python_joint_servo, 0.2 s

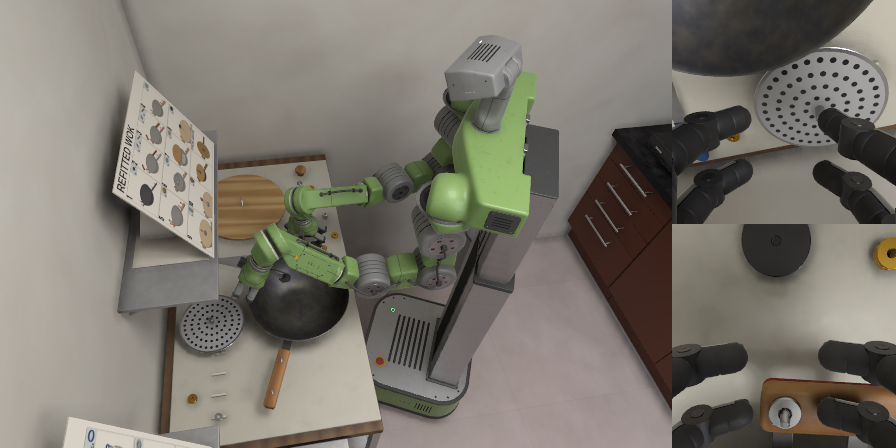R joints -40 8 73 25 46 -144 -97, 472 78 86, 4 -19 -98, -98 -19 0, 36, tips 18 -26 131, 18 26 130, -18 27 131, -18 -26 130. L joints 23 -7 76 64 62 -142 -47, 547 364 197, 39 4 -92, -11 99 0, 39, tips 18 27 147, 18 -28 147, -18 -27 146, -18 27 147. Torso joints 679. Base. Camera 133 952 1327, 16 -61 -78, -96 -29 2
right.servo_j([-0.704, 0.142, 1.268, 0.433, 0.808, -2.510, -1.695])
right.gripper.move(0.036)
right.move_thumb(0.018, -0.026, 0.131)
right.move_index(0.018, 0.026, 0.130)
right.move_middle(-0.018, 0.027, 0.131)
right.move_ring(-0.018, -0.026, 0.130)
left.servo_j([0.399, -0.131, 1.330, 1.112, 1.089, -2.480, -0.828])
left.gripper.move(0.039)
left.move_thumb(0.018, 0.027, 0.147)
left.move_index(0.018, -0.028, 0.147)
left.move_middle(-0.018, -0.027, 0.146)
left.move_ring(-0.018, 0.027, 0.147)
torso.move(0.679)
base.move(0.000, 0.000, 0.000)

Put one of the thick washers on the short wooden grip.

right.servo_j([-0.703, 0.150, 1.296, 0.409, 0.826, -2.535, -1.679])
right.move_index(0.018, 0.025, 0.130)
left.move_middle(-0.018, -0.028, 0.146)
